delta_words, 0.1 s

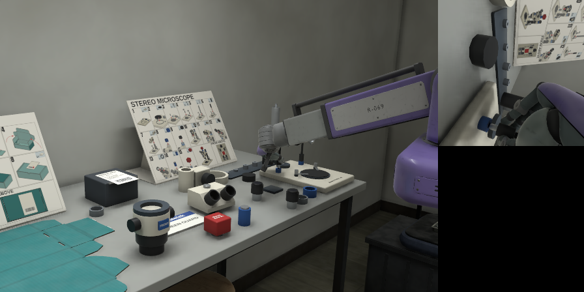R 220 460 1647, 66 54 53, -62 0 78, 11, tips 15 35 122, 24 61 123, 7 60 123, -8 28 65, -16 31 56. Base. Camera 530, 1 24 97, 100 -3 0

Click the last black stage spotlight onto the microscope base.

R left 1 down 4 close 11t503526488i497487496m499486493r500500499l500500501
